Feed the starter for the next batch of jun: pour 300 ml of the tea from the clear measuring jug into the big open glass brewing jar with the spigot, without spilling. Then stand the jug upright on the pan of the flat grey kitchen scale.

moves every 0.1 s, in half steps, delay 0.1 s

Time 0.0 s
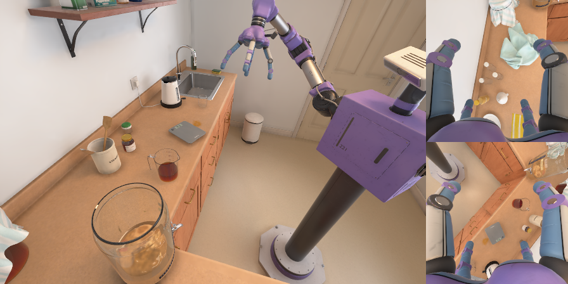C539 R542575473483591461404492525196t500390679i609500679m500609679r391500679 L659561213436575486454477586195t500610679i610500679m500390679r390500679

hold
R488506494496502498500
R472514484490504496500
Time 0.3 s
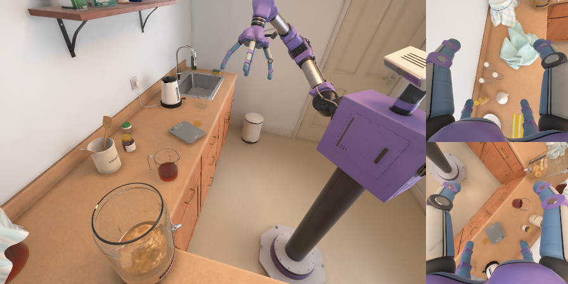C539 R542575473483590461404492526196t500390679i609500679m500609679r391500679 L659561213436575486454477586195t500610679i610500679m500390679r390500679

R452524474482506492500
R440530466476508490500
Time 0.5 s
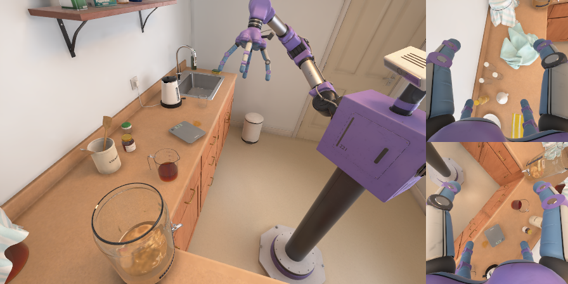C539 R538577470484589457404496527196t500390679i609500679m500609679r391500679 L659561213436575486454477586195t500610679i610500679m500390679r390500679

R428538456470512488500
R418546448464516486500
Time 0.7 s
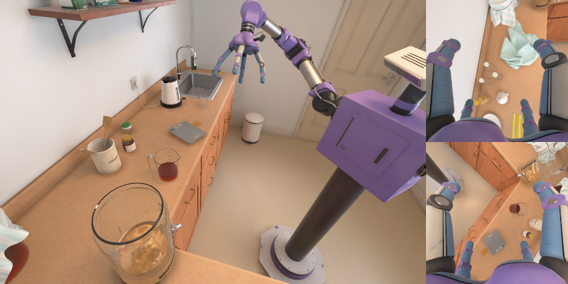C539 R532580466486585449405503531196t500390679i609500679m500609679r391500679 L659561213436575486454477586195t500610679i610500679m500390679r390500679

R412550444460520484500
R410552442456524484500
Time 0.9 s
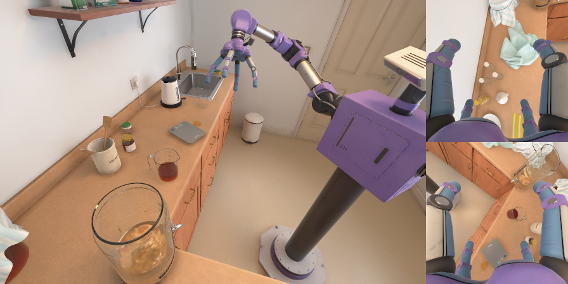C539 R523585460488578439407514535196t500390679i609500679m500609679r391500679 L659561213436575486454477586195t500610679i610500679m500390679r390500679

R412550444454526484500
R414546448452528484500
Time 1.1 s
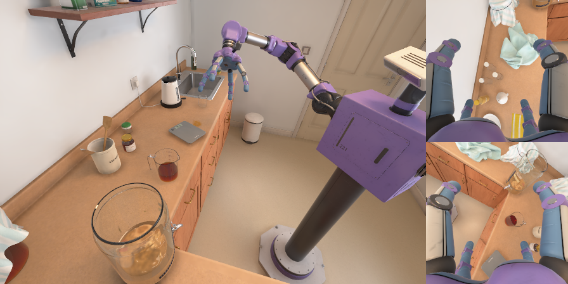C539 R513591453487568428412526540196t500390679i609500679m500609679r391500679 L659561213436575486454477586195t500610679i610500679m500390679r390500679

R420542454452530484500
R424538460452530484500
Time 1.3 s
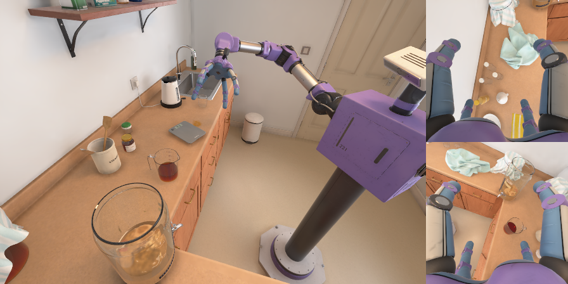C539 R504595448484556419419539543196t500390679i609500679m500609679r391500679 L659561213436575486454477586195t500610679i610500679m500390679r390500679

R428532468452532482500
R430530474454534482500
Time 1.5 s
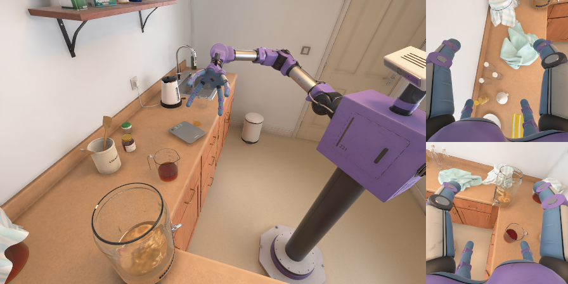C539 R496599444478543412427552544196t500390679i609500679m500609679r391500679 L659561213436575486454477586195t500610679i610500679m500390679r390500679

R434526480456534482500
R438522484456534482500
